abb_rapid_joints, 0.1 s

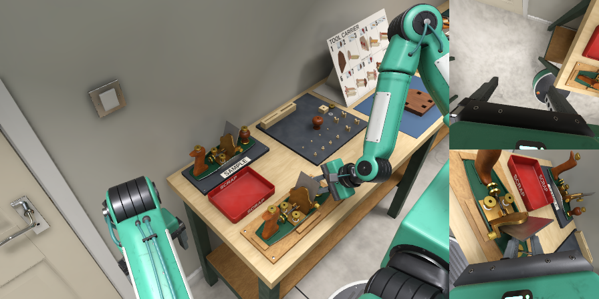R joints 135 5 -123 140 -127 61 72, 424 19 83, 68 22 -70, 73 -29 62, 23. L joints 161 73 -138 98 110 -108 20, 463 527 260, 0 0 -100, 0 -100 0, 110. Torso joints 508. Base. Camera 90 627 894, 56 -46 -69, -69 -72 -9
T_ROB_R: MoveAbsJ [135.0,4.6,-122.5,139.7,-126.8,61.5,71.6], vmax, fine, tool0;
T_ROB_R: g_MoveTo 23.3;
T_ROB_L: MoveAbsJ [161.3,72.8,-138.5,98.1,110.2,-108.4,20.3], vmax, fine, tool0;
T_ROB_L: g_MoveTo 110.0;
Set_torso [507.8];
Set_base [0.0,0.0,0.0];

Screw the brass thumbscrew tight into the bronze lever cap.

T_ROB_R: MoveAbsJ [136.7,12.0,-124.6,135.3,-112.0,42.2,52.3], vmax, fine, tool0;
T_ROB_R: g_MoveTo 0.2;
T_ROB_L: MoveAbsJ [161.2,72.8,-138.5,98.0,110.1,-108.3,20.2], vmax, fine, tool0;
Set_base [-0.1,-0.1,0.0];
